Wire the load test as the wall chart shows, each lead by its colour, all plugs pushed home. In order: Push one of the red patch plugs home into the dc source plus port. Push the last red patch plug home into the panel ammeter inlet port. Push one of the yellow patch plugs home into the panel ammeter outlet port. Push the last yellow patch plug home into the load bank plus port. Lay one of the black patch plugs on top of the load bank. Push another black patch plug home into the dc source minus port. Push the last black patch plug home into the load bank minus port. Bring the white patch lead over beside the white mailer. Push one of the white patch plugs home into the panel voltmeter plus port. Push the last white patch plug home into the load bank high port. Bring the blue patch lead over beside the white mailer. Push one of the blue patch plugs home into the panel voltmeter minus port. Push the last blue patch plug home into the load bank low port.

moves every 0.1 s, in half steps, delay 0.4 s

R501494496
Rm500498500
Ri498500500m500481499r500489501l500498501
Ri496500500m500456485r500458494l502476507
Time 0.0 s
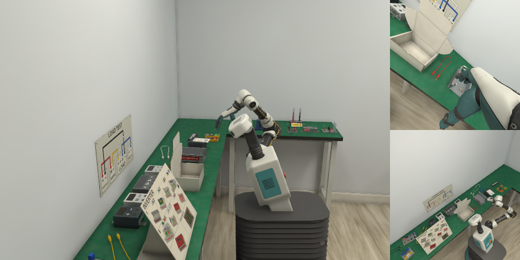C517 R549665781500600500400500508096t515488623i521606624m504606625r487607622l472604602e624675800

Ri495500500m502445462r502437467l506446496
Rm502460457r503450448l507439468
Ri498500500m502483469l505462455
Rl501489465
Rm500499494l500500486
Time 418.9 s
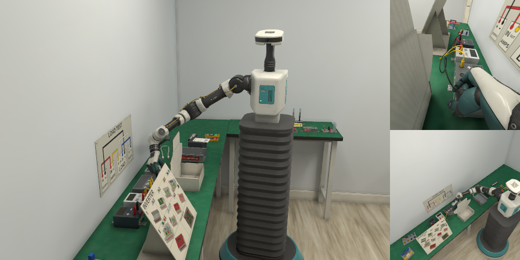C517 R452712716541588478458497409009t515529624i515564626m506543575r490540567l479539559e496640797

R480444513501494508500
R496460505502488514500m500499499
R510478497502486517500m500499499
R514492495502490514500m500499499
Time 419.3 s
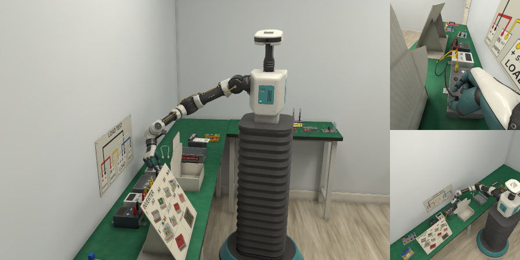C517 R447702718542588478458498409010t515529624i515564626m506546577r489541568l479539559e493632800

Rm500499499
Rm500499499
Rm500499499
Rm500499499
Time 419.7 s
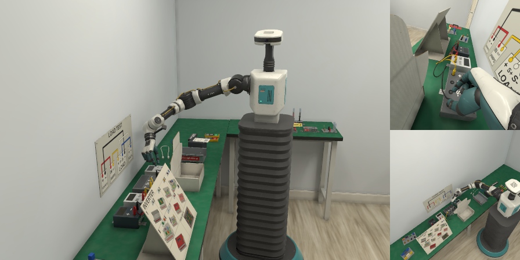C517 R445696719535592482466495406010t515529624i515563626m506545576r490540567l479539559e490624802

Rm500499499 B498500499
B492498497
B482496493
B471494488
B461492484
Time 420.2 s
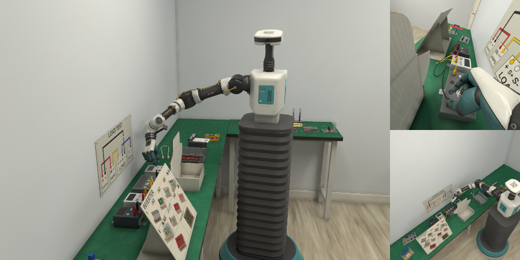C517 R446696719534593483466495406009t515529624i515563626m506544575r490540567l479539559e489623803

B455490481
B450489479
B449490479
B449490479
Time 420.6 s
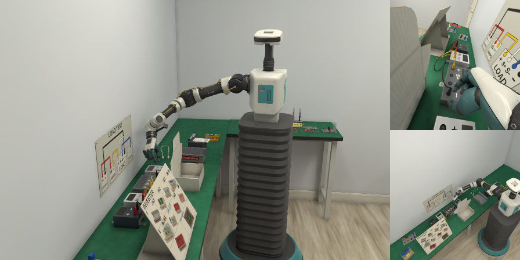C517 R445696731533593482464495407009t515529624i515563626m506544575r490540567l479539559e491623812

B453490480
B459491483
B467493487
B477495491
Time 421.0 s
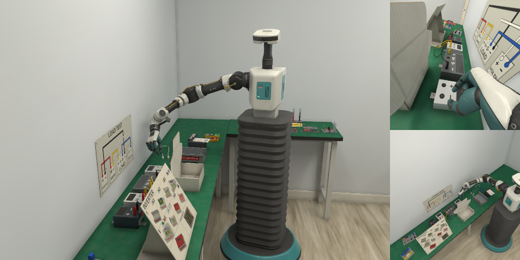C517 R446696765532593480458495409009t515529624i515563626m506544575r490540567l479539559e496623840

B488498494
B495499497
B493497497
B485494494
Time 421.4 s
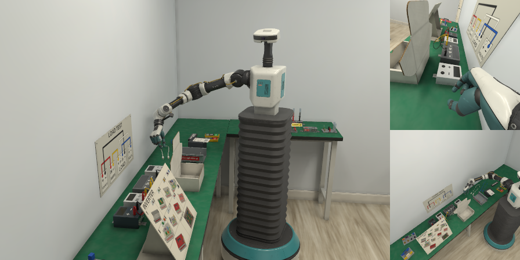C517 R448695790531593478454494411009t515529624i515563626m506544575r490540567l479539559e502623864

B476491490
B468488486
B462486484
B457485482
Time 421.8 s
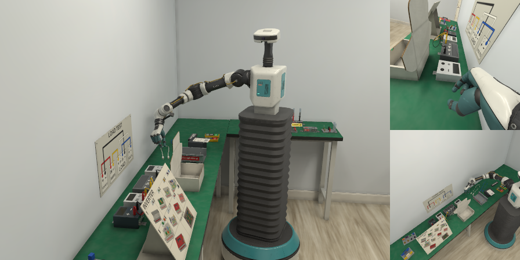C517 R448696793531593478453495412009t515529624i515563626m506544575r490540567l479539559e504624870

B456485482
B456485481
B458485482
B461486483
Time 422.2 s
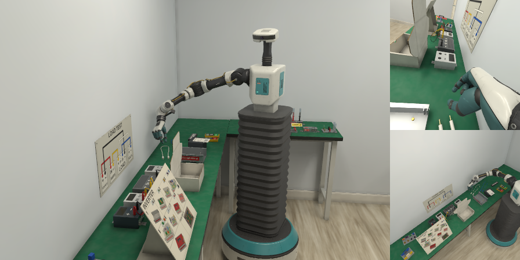C517 R448696818530593477449495414009t515529624i515563626m506544575r490540567l479539559e507622889

B465487485
B471489487
B479492491
B487495494
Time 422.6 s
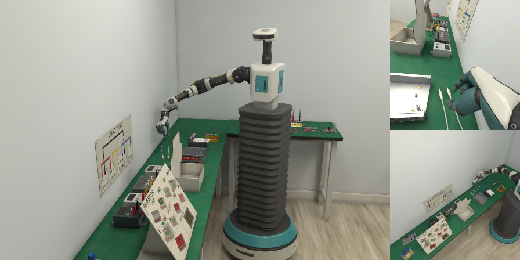C517 R451696847528593475445495417009t515529624i515563626m506544575r490540567l479539559e513623914

hold
hold
hold
hold
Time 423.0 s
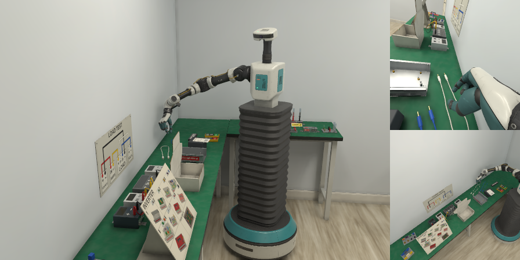C517 R454696865527593474442494419009t515529624i515563626m506544575r490540567l479539559e519623932

hold
hold
hold
hold
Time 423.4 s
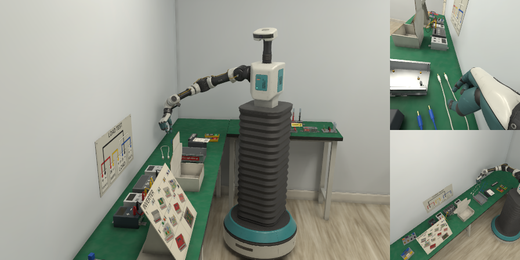C517 R454696864527593474442495419009t515529624i515563626m506544575r490540567l479539559e519623933

hold
hold
Rt500499501i499503501
Rt500489502i499514502
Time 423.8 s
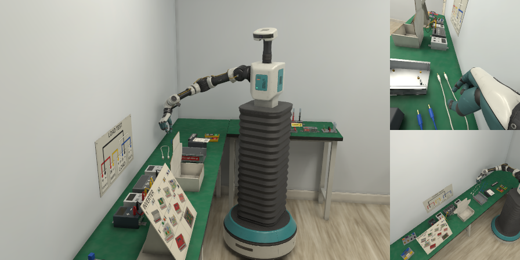C517 R453696865527593474441495419009t515529624i515563626m506544575r490540567l479539559e519623934

Rt500474502i499529501
Rt501465499i500535498
Rt501470497i501527496
hold
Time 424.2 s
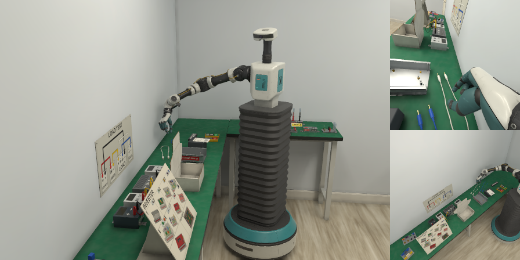C517 R454696865527593474442495419009t514529624i515564626m506544575r490540567l479539559e519623934

hold
Rt500497499i500503499
hold
R503504502502500501500t500512501i500491501
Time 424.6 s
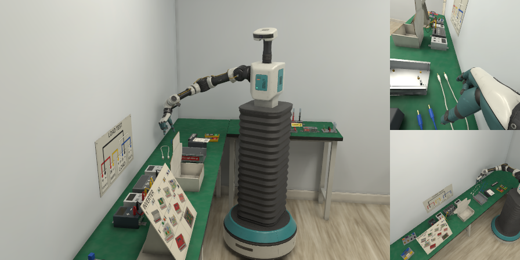C517 R454696865527593474442495419066t515492624i515602625m506543575r490540567l479539559e519623934

R503524515507498508500t500516500i500488501
R505546526510498513500t500514498i500488500
R505556536512498517500t500510493
R504558538512498517500t500512486i500491488
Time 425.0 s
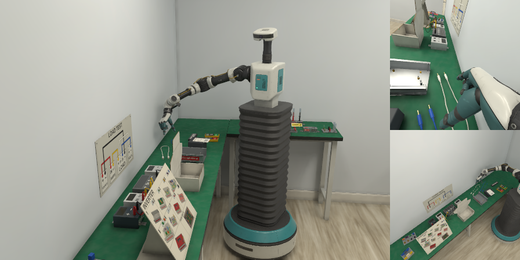C517 R454696865527593474442495419071t515488623i515604624m506543575r490540567l479539559e519623934

R498554542514498518500t500510485i500488482
R495552542514498518500t501511489i501490484
R487546546514500521500t501511495i501491492
R482542547514502521500t501507499i502490499
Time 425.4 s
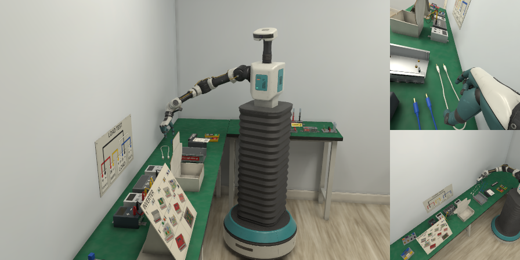C517 R453706871519596481443495418044t516508620i515589625m506543575r490540567l479539559e521626934

R477534546514504518500i500495500
R482524537512504514500i500495500
R489512521i500497500
R498500506502502504500t500502500
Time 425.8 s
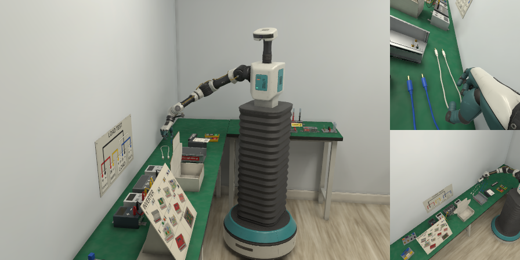C517 R451717881506599490444495417022t517522606i516574607m506543575r490540567l479539559e524632935

Ri500499500
Rt500502499i501497499m500500499r500500499
R503496500t500500499i500499500m501500500
R499506502t500501500i500499500
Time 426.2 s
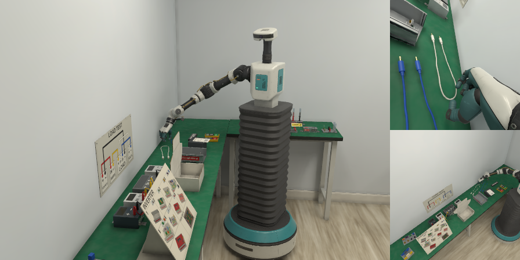C517 R447722888498600496443496418017t517524607i517568608m506543575r490540567l479539559e526636935

R495522504t500502500i500498500
R496530502t500501500i500499500
R497530500i500501500m499500500
R498524499502500501500t501501500i500501500
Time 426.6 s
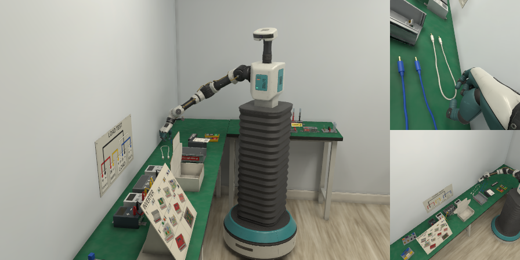C517 R447722888498600496443495418014t517526606i518566607m506543574r490540566l479539559e527636935

R501522498
R504516498t500501500
R504510498
R504504498
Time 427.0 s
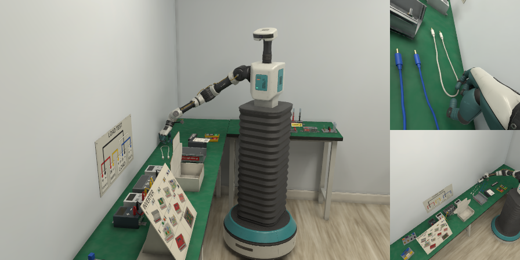C517 R445728889498600496443495418012t517527606i518566608m506543574r490540566l479539559e527642929

hold
hold
hold
hold
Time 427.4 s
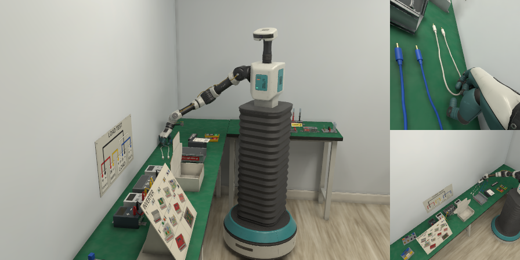C517 R445732889497600497443496418011t517528606i518566608m506543574r490540566l479539559e527645925

R503496500
R503498500
R504500498
R504500498t500505500i500495500
hold
Ri500495500
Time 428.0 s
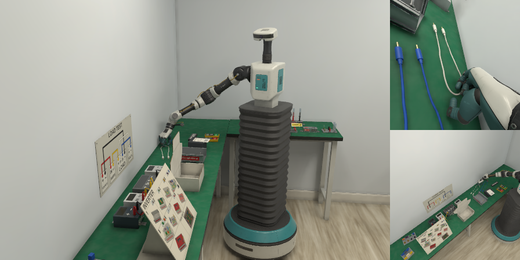C517 R445733889497600497443496418011t517528606i518566608m506543574r490540566l479539559e527645924

Ri501495500
Ri501495500
Rt500502501i500495501
R504498498t500503501i500495501
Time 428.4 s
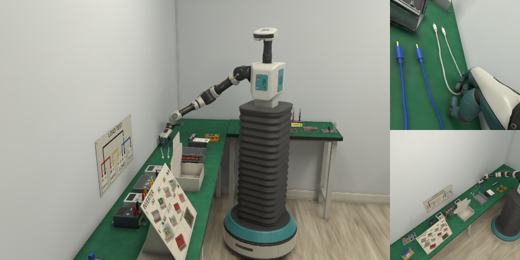C517 R445733889497600497443496418006t517532606i518562608m506543574r490540566l479539559e527646924

Ri500495500
Rt501503500i501495500
Rt500503500
Rt500503500i500496499
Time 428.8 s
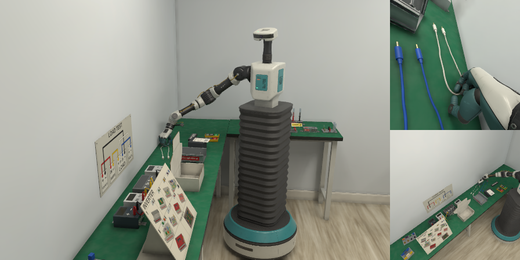C517 R445733889497600496443495418001t517534606i519557608m506543574r490540566l479539559e527646924

Rt500503500i500496499
Rt500504500
Rt500505500i501496499
Rt500502499i500498499
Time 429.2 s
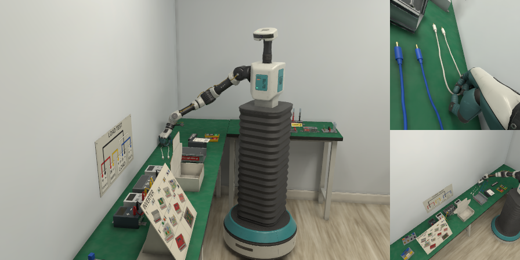C517 R445733889497600496443495418000t517537606i519552608m506543574r490540566l479539559e527646924

R504498498t501504497i501495497m500501498r500500498l500500498
Rt501505497m500500497r500500497
Rm500500497l501500497
R503498500m500500497r500500497
Rm500500497r500500497l501501498
Rm500500497l500500498
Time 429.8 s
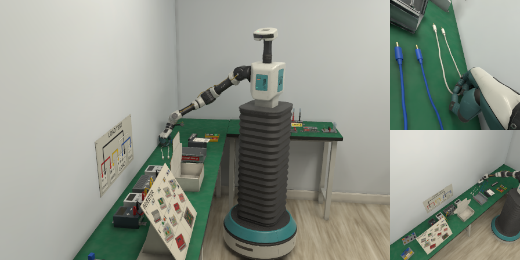C517 R445733889497600496443495418000t517538607i519552608m506543574r490540566l479539559e527646924

Rm500500497r500500497l500500498
R504500498m500500497l500501498
Rm500500497r500501498
Rm500501498l500501499
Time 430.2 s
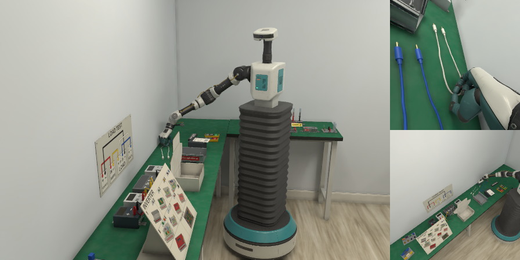C517 R445733889497600496443496418000t518538607i519552608m506544569r490540562l479539556e527646924

Rr500501499l500501499
Rr500501499
Rr500501499
Rr500501499
R502496497i501495497
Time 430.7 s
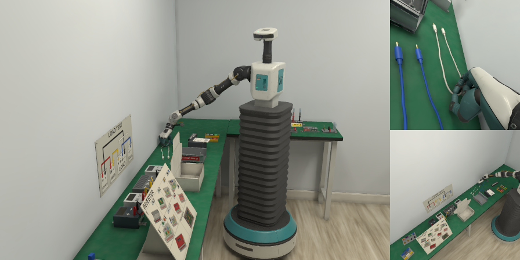C517 R445733888497600496443495418000t518538607i519552608m506544565r490541558l478541552e527646924

R504492498t501507496i502493496m500500499r500501499
R503486500l500500499
R503480500i500493496r500501499
R504476498m500501499
R504472498
R503472500
R504478498r499500499
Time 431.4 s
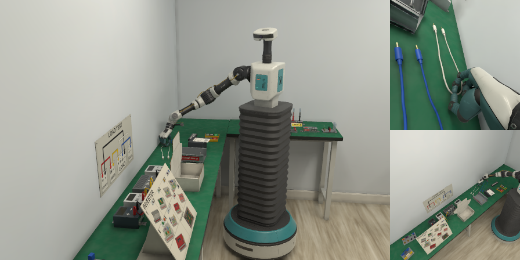C517 R445732889497600497443496418000t519538607i524551608m506545564r490543557l478541552e527645925

hold
R504494498
hold
hold
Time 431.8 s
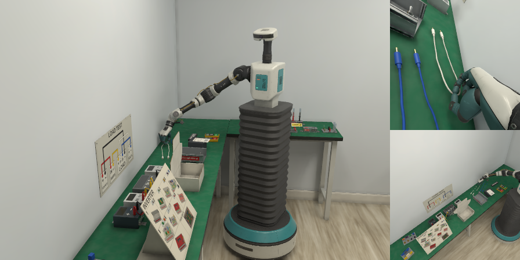C517 R445728889497600497443496418000t518538607i520551608m506545563r490543557l478541551e527642929

hold
R505476494501500498500
R507454488501500496500
R513442470503502492500
R520440455504504488500
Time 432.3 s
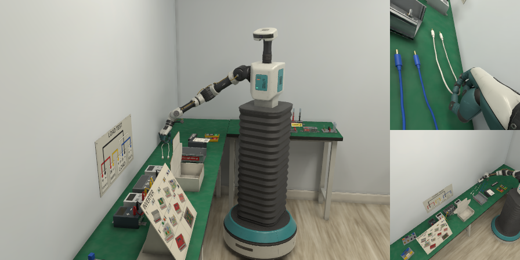C517 R445727889497600497443496418000t518538607i520551608m506545563r489543556l478541551e527641930

R517440445505506486500
R511438446506508489500
R508438443505510491500
R506438444503512492500
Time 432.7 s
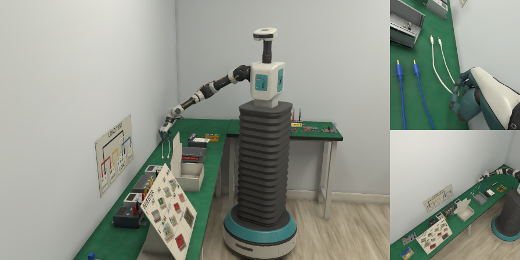C517 R447719885501600498442499419000t518538607i520551608m506545563r489543556l478541551e526636934

R501436446502514494500
R501436450501514496500
R499436452500516497500
R498434450501518498500
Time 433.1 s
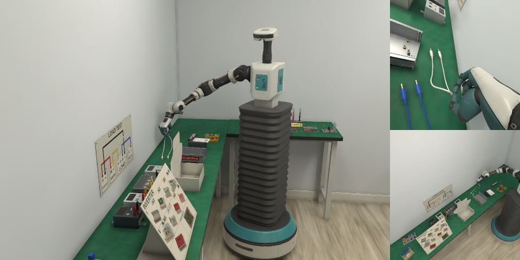C517 R449707874509600501437506422000t518538607i520551608m506545563r489543556l478541551e524631935

R496434449498520499500
R495436451497520500500
R494438452494520501500
R492436451493520502500
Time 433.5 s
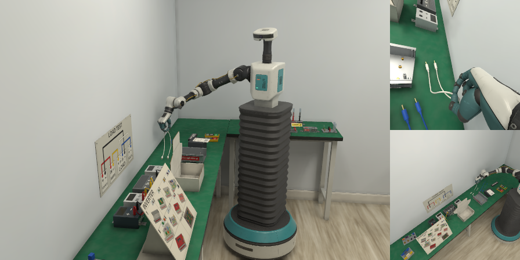C517 R449694864512599501430509430000t518538607i520551608m506545563r489543556l478541551e521630932

R492438451492522504500
R492438448492522504500
R492440448489524504500
R490440447486524505500
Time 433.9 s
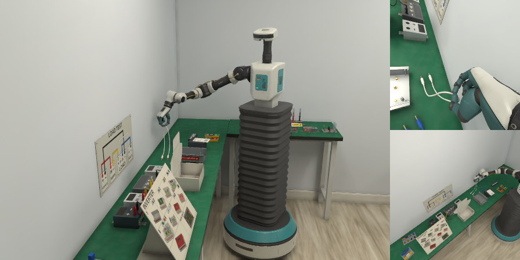C517 R447681853511599497420507440000t518538607i520551608m506545563r489543556l478541551e520634926

R490444444486524505500
R490448441486524505500
R489452439486524505500
R490458437484526505500
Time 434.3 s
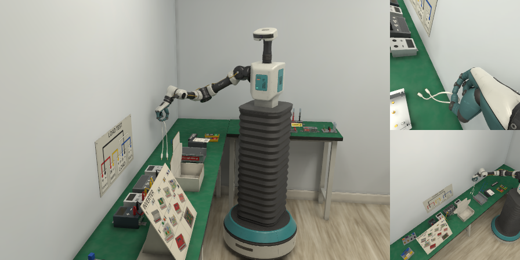C517 R445669843507599488411501454000t518538607i520551608m506545563r489543556l478541551e519639917

R492462435484526505500
R490468437484524505500
R490470437484522505500
R491476440486522505500
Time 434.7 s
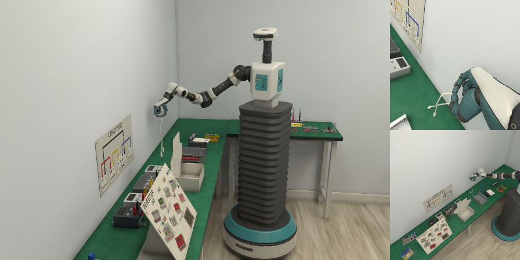C517 R442659830502597477405495470000t518538607i520551608m506545563r489543556l478541551e519645901

R491480443486522505500
R491484443486522505500
R490488447488520503500
R491492450488520503500
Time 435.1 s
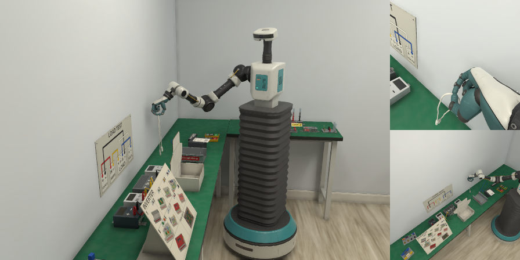C517 R439654817494594466401490487000t518538607i520551608m506545563r489543556l478541551e522648884

R491500453489520501500
R493508457489518501500
R494510462492516501500
R495510471494512501500
